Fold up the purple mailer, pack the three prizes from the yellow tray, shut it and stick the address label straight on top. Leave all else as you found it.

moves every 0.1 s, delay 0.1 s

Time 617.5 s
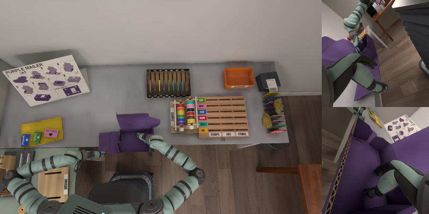C574 R473847294500600500415500552055t514508605i518576606m504575605e549796237 L404839266510599503403510477056t512495605i518426605m503426605e311782236

hold
R503505498i500501499 L501499499
hold
hold
Ri500501500
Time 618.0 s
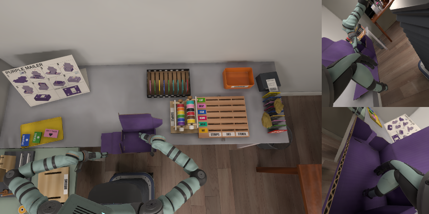C574 R474847294500600500415500553058t514506605i518577605m504576605e550795236 L405840266510599503403510478056t512495605i518426605m503426605e311782236

hold
Rt499496500 L502499500
hold
Rm500502501
hold
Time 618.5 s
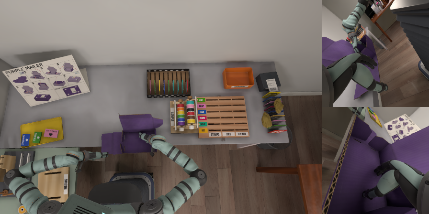C574 R474847294500600500415500553060t513504605i518578605m504576605e550795236 L405840266510599502403510478056t512495605i518426605m503426605e311782237

hold
L504512490500501499500
R501505499500500500500 L507526482
L504534486500501498500
L500538495501502497500
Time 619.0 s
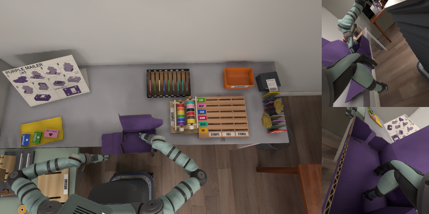C574 R474847294500600500415500553062t513502605i518578605m504576605e550795236 L407850261512599502403512479057t512495605i518426605m503426605e313790234

L498540500501502497500
L498539502501501497500
L498532510500501498500
L498522520500501498500
L499510531501500498500
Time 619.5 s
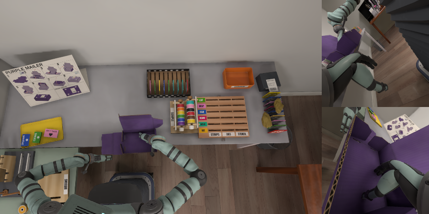C574 R474847294500600500415500553063t513501605i518578605m504576605e550795236 L406869267518598503403518482057t512495605i518426605m503426605e317797235

L500499536501500498500
R502505498 L505484524502500492500
L509472508503500485500
L505467500504500483500
L500465499503500483500
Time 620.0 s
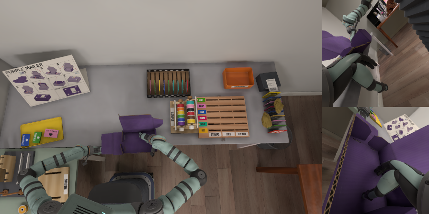C574 R474847294500600500415500553062t513502605i518578605m504576605e550795236 L409860276536593506408536483057t512495605i518426605m503426605e317798233

L497463501502501487500
L497462503502501493500
L501462503501501498500
L506462503500501501500
L511464507499502502500m500499500
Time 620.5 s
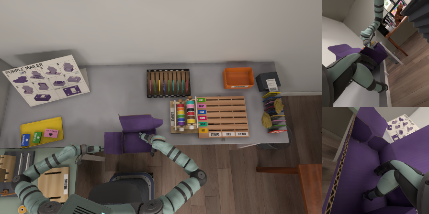C574 R474847294500600500415500553062t512502605i518578605m504576605e550795236 L409839278546588508413547486056t512495605i518426605m503427605e312793231

L515467511499502503500e506474526
L518470515500503503500e511477529
L518474517500504503500
L511484511m500498500
hold
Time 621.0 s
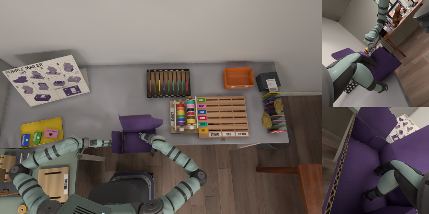C574 R474847294500600500415500553063t513502605i518578605m504576605e550795236 L416826285542591505410542490057t512496605i518426605m504426605e317782244

L501498499m500498499
L501499499
R501505499 L501499500
R499505502 L498499504500501500500
R496505505500501500500 L496499509
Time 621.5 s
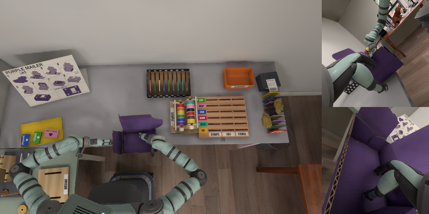C574 R474847295500600500415500553063t513501605i518578605m504575605e549795236 L416825286542591505410542491057t512496605i518426605m504426605e317783244

R495505507 L495500511500501500500m500499501
R495505508499501500500 L494500511500502500500
R495505508499501500500 L494499511
R495505507500501500500 L494499511500501500500
R495505507500502500500 L494499511500501500500
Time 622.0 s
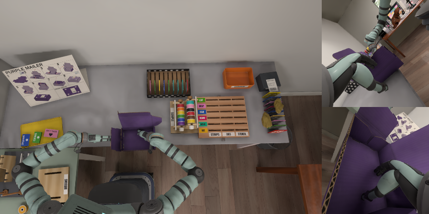C574 R471847299499600500416499555064t513499605i518577605m504574605e546797240 L413825292542590503410543493057t512496605i518426605m504425605e318785245

R495505506 L495499510500501500500
R497505504 L497499506500501500500
Lm499500500
hold
hold
L513497499
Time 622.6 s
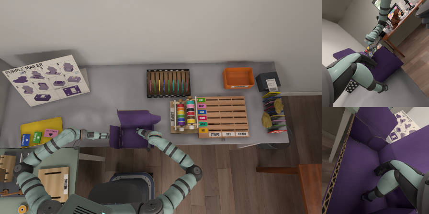C574 R469847301499600500417499556064t513499605i518577605m504573605e544798241 L411825294543590503410543494057t512496605i518426605m503426606e319786245

L524495499
L528494500
L528495500m501500499e516495517
L528496500
L528497500500500501500
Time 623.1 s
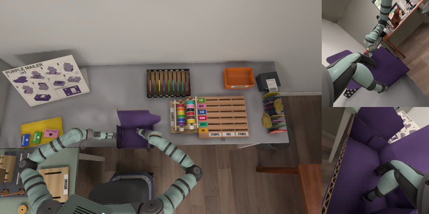C574 R469847301499600500417499556064t513499605i518577605m504573605e544798241 L424823295542590503410543494056t512496605i518426605m503427605e327784253

L527502500500500503500m501498500
L526507500500500505500m500499501
L523513500499500510500i500496500
L519517500499500514500i500495500
L512521500500500514500i500496500
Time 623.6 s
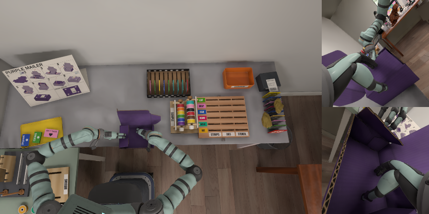C574 R469847301499600501417499556064t513499605i518577605m504573605e544798241 L437828295532595501405532494056t512496605i518427605m504426605e339779263

L506523500500500513500t500498500i500502500m500502500
L502519500500501509500t501496500e516495508
L499512501500502506500t501488500i500509500m500505500
L498508500499501505500t501486499i500509500m500505500
L498508500499500505500t500495500i500504500m500502500
